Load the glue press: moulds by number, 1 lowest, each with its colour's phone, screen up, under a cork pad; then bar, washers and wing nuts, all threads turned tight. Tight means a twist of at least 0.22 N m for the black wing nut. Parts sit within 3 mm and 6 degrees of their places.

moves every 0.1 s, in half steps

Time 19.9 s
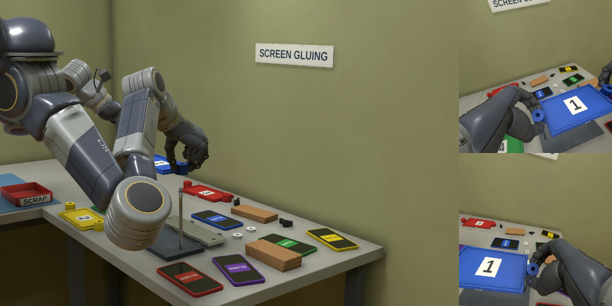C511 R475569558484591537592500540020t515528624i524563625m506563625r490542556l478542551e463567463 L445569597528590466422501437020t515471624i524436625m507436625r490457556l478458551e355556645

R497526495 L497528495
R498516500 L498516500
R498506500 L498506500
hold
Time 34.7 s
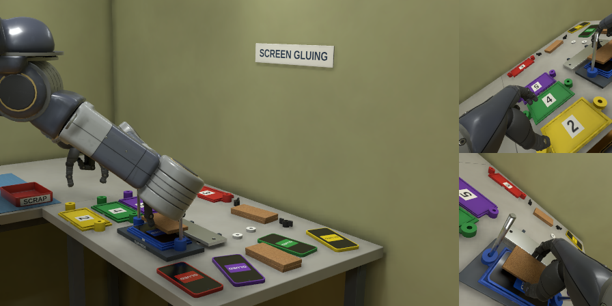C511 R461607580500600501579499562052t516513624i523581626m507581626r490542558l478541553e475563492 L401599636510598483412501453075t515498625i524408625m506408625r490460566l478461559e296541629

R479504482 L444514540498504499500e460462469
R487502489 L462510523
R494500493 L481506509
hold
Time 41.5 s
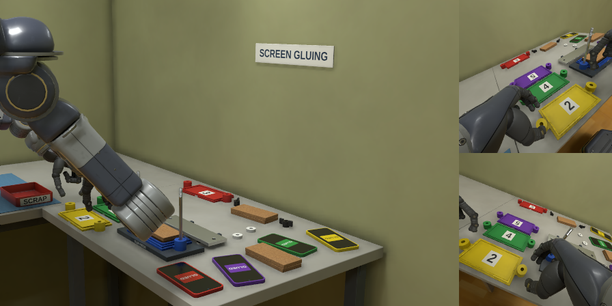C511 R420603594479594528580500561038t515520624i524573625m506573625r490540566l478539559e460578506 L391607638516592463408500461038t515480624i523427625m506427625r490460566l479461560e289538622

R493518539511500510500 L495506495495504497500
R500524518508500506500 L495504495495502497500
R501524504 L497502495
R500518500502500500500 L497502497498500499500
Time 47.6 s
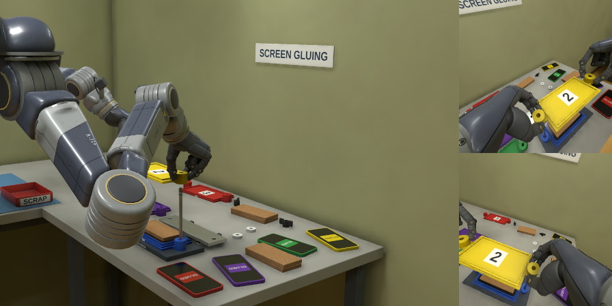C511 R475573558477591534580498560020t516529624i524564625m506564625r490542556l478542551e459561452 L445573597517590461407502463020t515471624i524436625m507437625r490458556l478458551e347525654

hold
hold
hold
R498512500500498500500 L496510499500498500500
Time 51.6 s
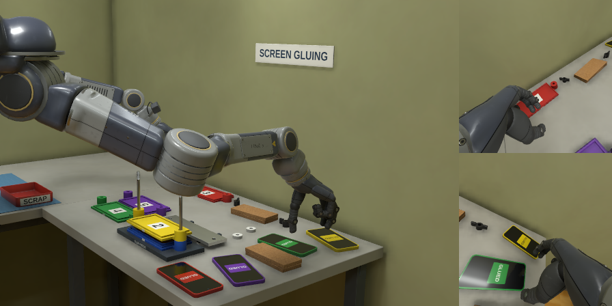C511 R552604564498600505590500543074t515502624i524591625m506591625r490540566l478539560e482549486 L463595673512597479414500448031t515476624i524430625m507430625r490460566l479461560e360527653

R570508508492506494500 L518496566507496502500
R544504504495504495500 L510496543
R520502497 L503496520
R507498496 L499498504502498500500
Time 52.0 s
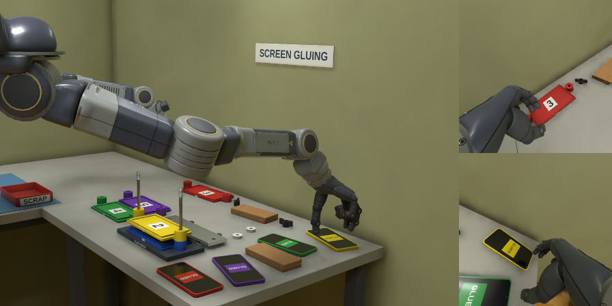C511 R563606566500600501591499541074t515502624i524591625m506591625r490540566l478539560e484546497 L466595684511598482415500447031t515476624i524430625m507430625r490460566l479461560e366529652

hold
hold
hold
hold
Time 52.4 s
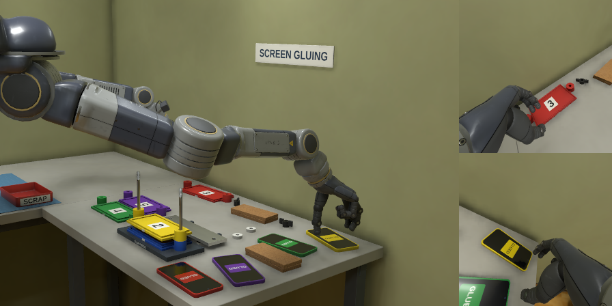C511 R563606566501600501591499540074t515502624i524591625m506591625r490540566l478539560e484546498 L466595684511598482416500446031t515476624i524430625m507430625r490460566l479461560e366529652

hold
R495498497
hold
R497500497
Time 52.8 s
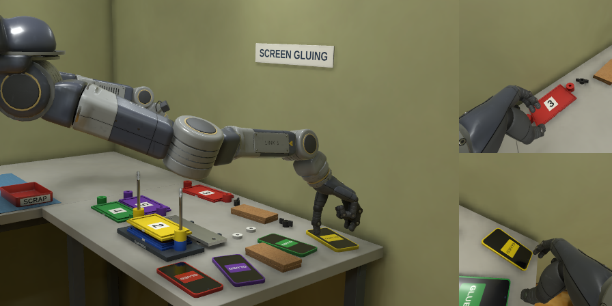C511 R563606565501600501591499540074t515502624i524591625m506591625r490540566l478539560e484546497 L466595684511598482416500446031t515476624i524430625m507430625r490460566l479461560e366529652

hold
R498498499
hold
B503503500
B512512500
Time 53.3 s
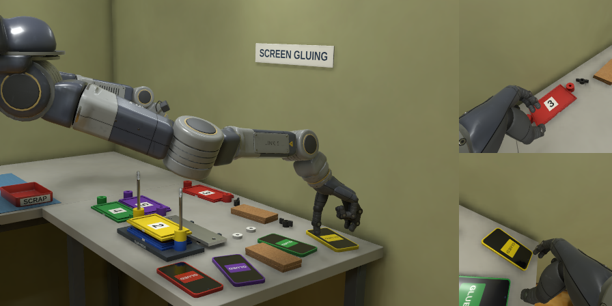C511 R563606566501600501591499540074t515502624i524591625m506591625r490540566l478539560e484546498 L466594684511598483416500446031t515476624i524430625m507430625r490460566l479461560e366529652

L498500500 B523523501
B530529502
B529528502
B522521501
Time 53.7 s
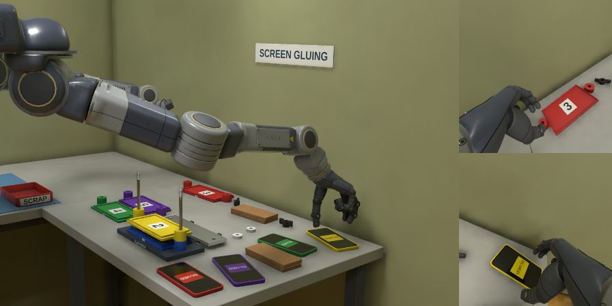C511 R565606583501600501591499541074t515502624i524591625m506591625r490540566l478539560e486546515 L468596702511598482416500446031t515476624i524430625m507430625r490460566l479461560e368530668

B510510500
hold
hold
R497498495500500500500
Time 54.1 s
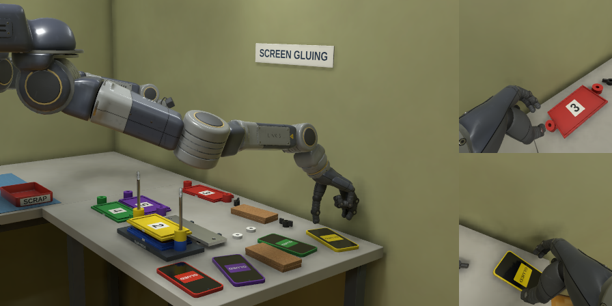C511 R566605584501600501591498541074t515502624i524591625m506591625r490540566l478539560e486546516 L468594703512598483416501446031t515476624i524430625m507430625r490460566l479461560e368529672

hold
hold
hold
hold
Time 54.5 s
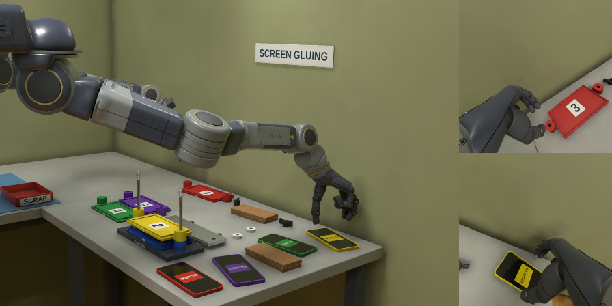C511 R566606586501600500591499541074t515502624i524591625m506591625r490540566l478539560e486546518 L469595704511598482416500446031t515476624i524430625m507430625r490460566l479461560e368529671

hold
hold
R496516493 L501516496
R494530491 L503530495
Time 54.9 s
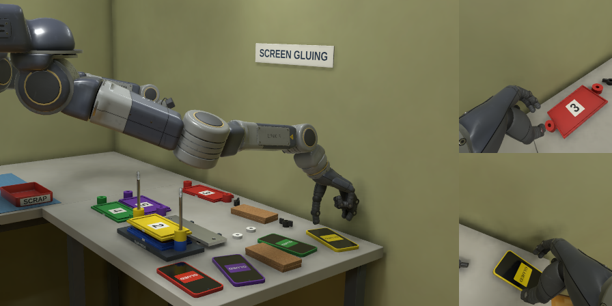C511 R565607585501600501591499541074t515502624i524591625m506591625r490540566l478539560e486546517 L469596704511598483416500446031t515476624i524430625m507430625r490460566l479461560e369530671

R498530492500502500500 L502528493
R501520498 L501516496
R500508500 L499510496500502500500
hold
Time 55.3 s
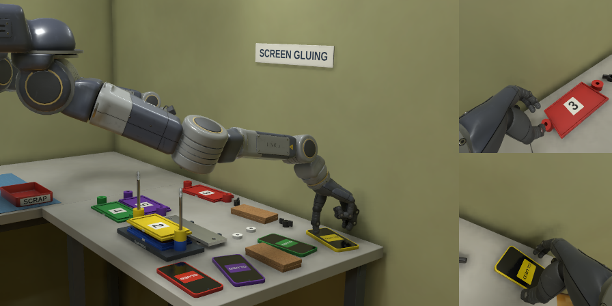C511 R566612584501600501592499540074t515502624i524591625m506591625r490540566l478539560e485548518 L469601703511598482416500446031t515476624i524430625m507430625r490460566l479461560e370533670

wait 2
R498498499
hold
R498498500
hold
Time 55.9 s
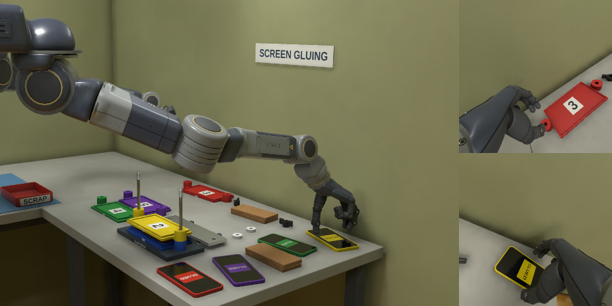C511 R566612585501600501592499540074t515502624i524591625m506591625r490540566l478539560e485548519 L469601703511598482415500447031t515476624i524430625m507430625r490460566l479461560e370533670

hold
hold
R498516499
R498534500
R498538500
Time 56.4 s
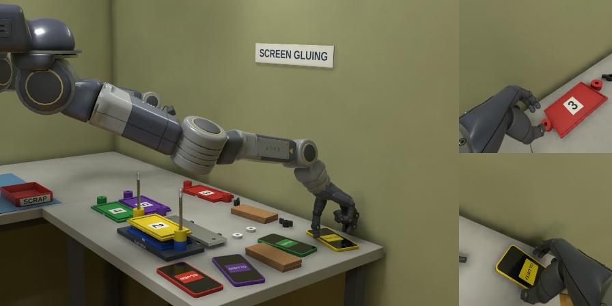C511 R566616585501600501592499540074t515502624i524591625m506591625r490540566l478539560e485550521 L469601703511598482415500447031t515476624i524430625m507430625r490460566l479461560e370533670

R498530499t500505500i499495500m500496500
R495518497t500506500m500495500
R495518495i500495500m500495500
R497520497t500508500i500495500m500495500 L501500498
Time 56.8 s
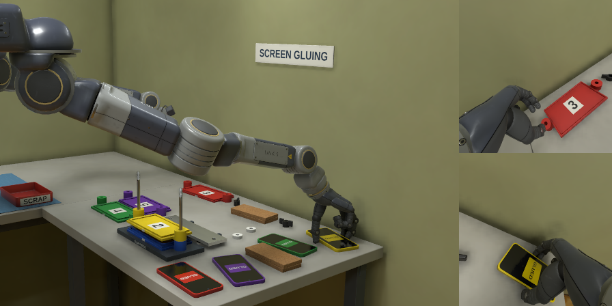C511 R566618585501600501592499540071t515502624i523587625m506589625r490540566l478539560e484551523 L469600703511598482415500447031t515476624i524430625m507430625r490460566l479461560e370533670

Ri500499500m500495500
hold
Rt501508501m500495501
Rt501508501m500495501
hold
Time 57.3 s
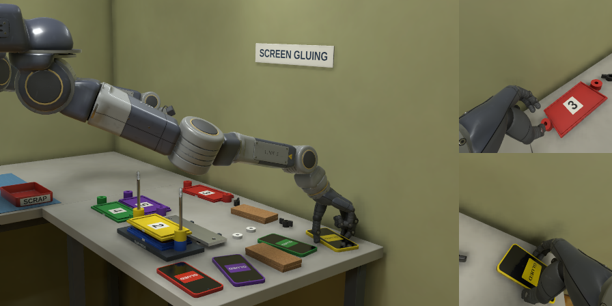C511 R566618585501600501592499540067t514503624i523586625m506585625r490540566l478539560e484550524 L469601703511598482415500447031t515476624i524430625m507430625r490460566l479461560e370533670

R494518493t501507500m500495500
R494516493
R495514495m501500500
R495510495t501504501i500499500m500499500
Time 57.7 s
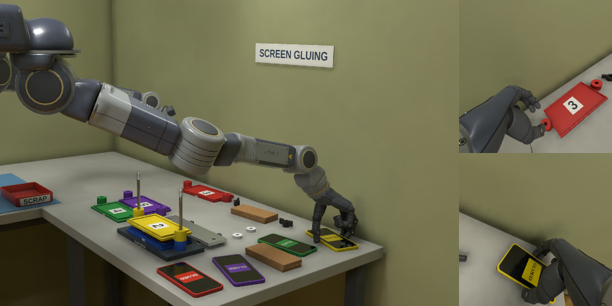C511 R566618585501600501592499540067t514504624i523586625m506585625r490540566l478539560e484551523 L469601703511598482415500447031t515476624i524430625m507430625r490460566l479461560e370533670

R495506495t501509501i500497500m500497500l501500499
R497504497t501512501i500495500m500494500r500500497l501500497
R497502497t501514500i500494500m500493499
R497500497r500500497
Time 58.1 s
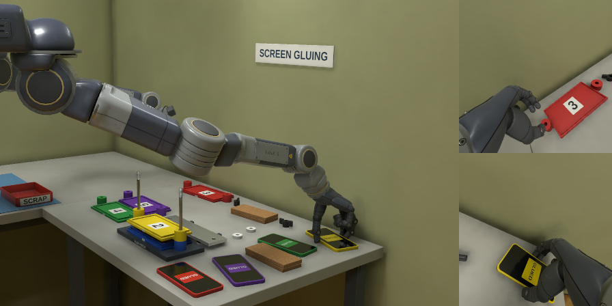C511 R566618585501600500592499540064t515505624i524584625m506584625r490540563l479539557e484551522 L469601703511598482415500447031t515476624i524430625m507430625r490460566l479461560e370533670

R497496497r500500497l500500498
R497490497l501500498
R497480497
R497470497r500501497l500501498
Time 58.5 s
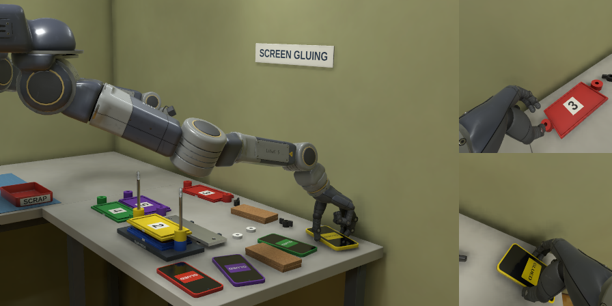C511 R566616585501600500592499540063t515506624i524584625m506584625r490540561l479540555e484550521 L469601703511598482415500447031t515476624i524430625m507430625r490460566l479461560e370533670

R498464499
R498464499e507482496
R498476499r500501498l500501498
hold
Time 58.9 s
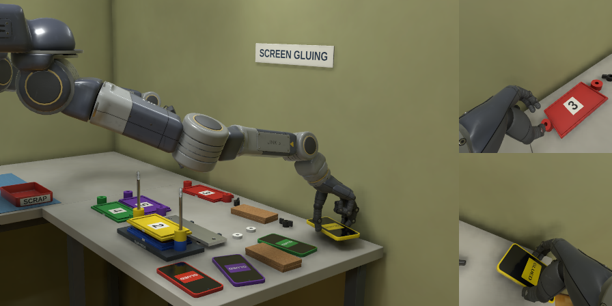C511 R566610585501600501592499540063t515506624i524584625m506584625r490542558l478541553e486548519 L469601703511598482415500447031t515476624i524430625m507430625r490460566l479461560e370533670

R496496501
Rr500501498l500501499
hold
hold
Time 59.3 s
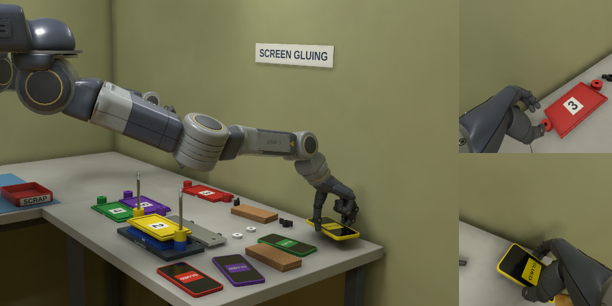C511 R566610585501600501592499540063t515506624i524584625m506584625r490542556l478542551e486547519 L469601703511598482415500447031t515476624i524430625m507430625r490460566l479461560e370533670

R477492499500498500500
R453484503500496500500
R429480505500496500500
R411478507500494500500
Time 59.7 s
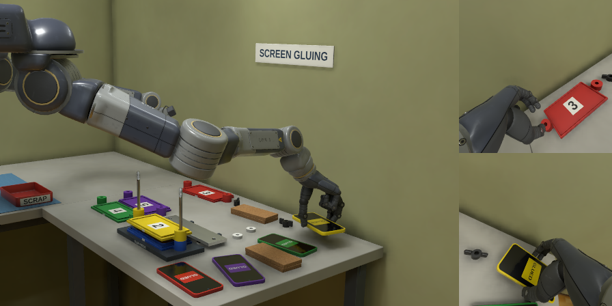C511 R555607586501600501590498543063t515506624i524584625m506584625r490543556l478542551e485549511 L469601703511598482415500447031t515476624i524430625m507430625r490460566l479461560e370533670

R400480510500492500500e493506452
R398480510500492500500
R397476508498492500500
R397474508499492502500
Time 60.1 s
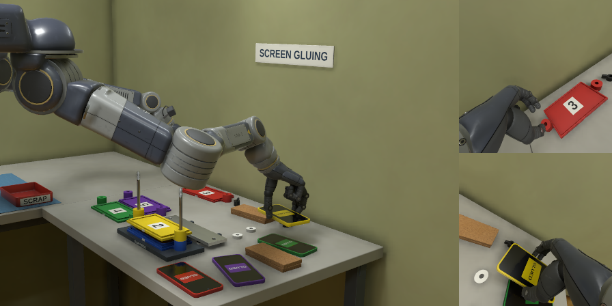C511 R533602588502600500588498548063t515506624i524584625m506584625r490543556l478542551e483551501 L469601703511598482415500447031t515476624i524430625m507430625r490460566l479461560e370533670

R399472508499492502500
R401472507499492502500e495504487
R399474508500492502500e498500492
R398478510500492500500e500500500
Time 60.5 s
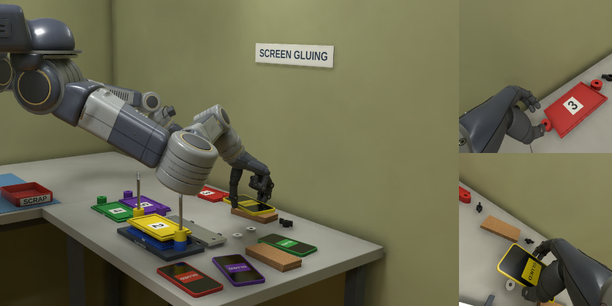C511 R511597590501600501585498553063t515506624i524584625m506584625r490543556l478542551e481553497 L469601703511598482415500447031t515476624i524430625m507430625r490460566l479461560e370533670

R396484511498492500500
R396490511499492502500
R397502508499492502500
R398510502498492500500e494520516
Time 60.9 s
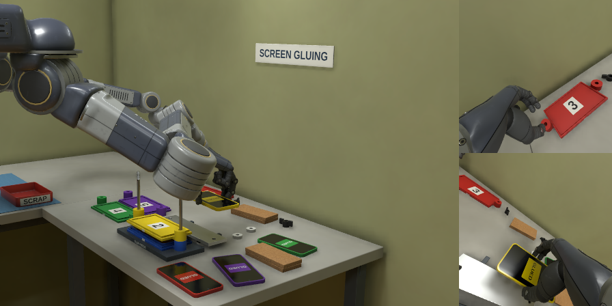C511 R489596592501600500582499558063t515506624i524584625m506584625r490543556l478542551e480556498 L469601703511598482415500447031t515476624i524430625m507430625r490460566l479461560e370533670

R403514490500492500500e491518506
R410516478500492502500e487518497
R424514467e485518487
R435510460e485514481
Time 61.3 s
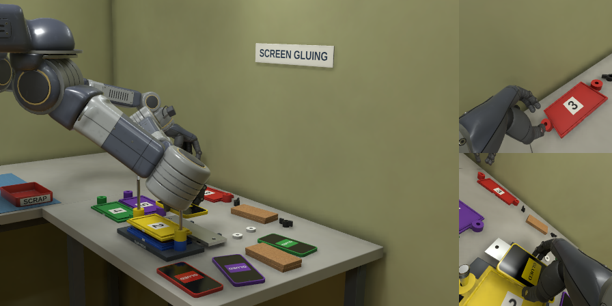C511 R471600587501600500579499561063t515506624i524584625m506584625r490543556l478542551e477560497 L469601703511598482415500447031t515476624i524430625m507430625r490460566l479461560e370533670

R443506458500498500500
R447506459
R457504465
R469502475t499512500m500494500
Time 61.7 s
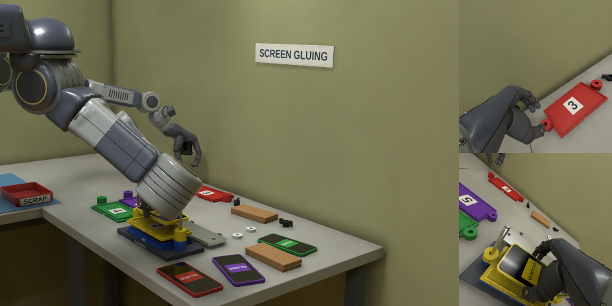C511 R461601580501600501579499562063t515506624i524584625m506584625r490543556l478542551e474563492 L469601703511598482415500447031t515476624i524430625m507430625r490460566l479461560e370533670

R485502487498500500500
R495500495
hold
hold
hold
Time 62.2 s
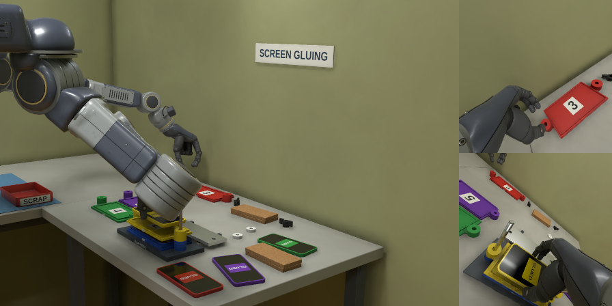C511 R460601578501600500579500562063t514506624i524584625m506585626r490543556l478542551e473563492 L469601703511598482415500447031t515476624i524430625m507430625r490460566l479461560e370533670

hold
R496512499498502499500t502512500
R496526501495504495500t501509500i500496500m500495499
R496524501t500503500i500499500m500498500
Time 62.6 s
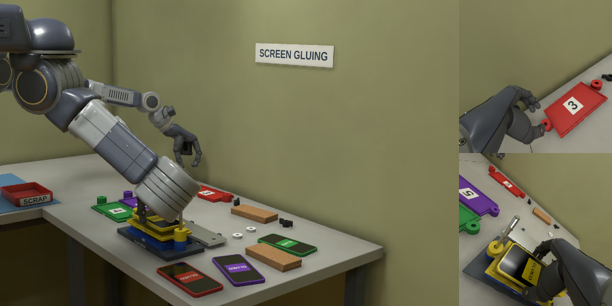C511 R459605578503600497580500560064t514506624i524585625m507585626r490543556l478542551e473564494 L469601703511598482415500447031t515476624i524430625m507430625r490460566l479461560e370533670

R498516499t499499500i500501500m500501500
R500508498t499498500i500502500m500502500
Rt500497500i500504500m500504500
Rt500496500
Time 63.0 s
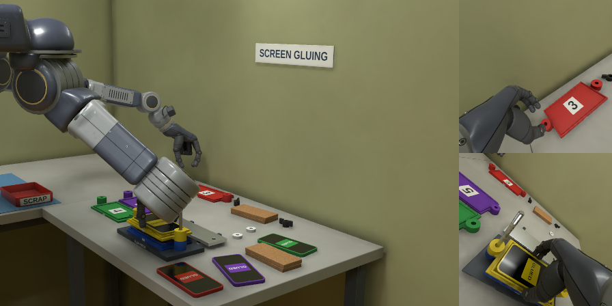C511 R459606578503600497580499560069t514503624i524587625m507587626r490543556l478542551e473565494 L469601703511598482415500447031t515476624i524430625m507430625r490460566l479461560e370533670

Rt500499500i500504500m500505500r500499502l500499501
Rt501500500r500498506l501497503
Rr500499505l500499503
R498496499r500499503l501498505
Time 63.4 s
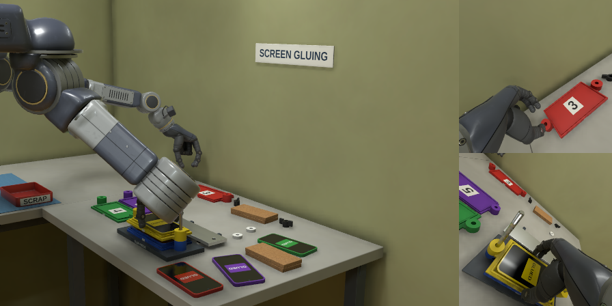C511 R459606578503600497580499560073t514502624i524590625m507591626r490541561l478540554e473565494 L469601703511598482415500447031t515476624i524430625m507430625r490460566l479461560e370533670

R498480499r500500502l500499504e508494508
R500462498t501504500i500496500m500496500r500499505l501499505e511490512
R508460500m500495500
R525466500t500501500i499500500m500499500
